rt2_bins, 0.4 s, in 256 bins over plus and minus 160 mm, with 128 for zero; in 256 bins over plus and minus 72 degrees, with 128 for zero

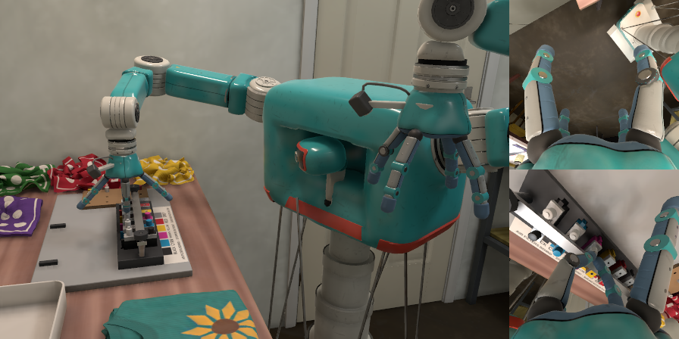R 435 -298 98, 0 1 -100, -36 -93 -1, 0, tips 0 -5 123, 96 0 109, 0 7 124, -96 0 109. L 317 333 301, 1 1 -100, 0 -100 -1, 126, tips 0 73 123, 73 0 123, 0 -73 123, -73 0 123. Base. Camera 817 598 488, -62 -73 -30, -77 64 3

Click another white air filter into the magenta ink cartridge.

0 128 128 123 128 128 128 255 128 141 119 123 128 133 128 109 113 132 128 131 128 128 128 128 128 128 0 128 128 128 128 128 128 128 128 128 128 128 128 128 128 128
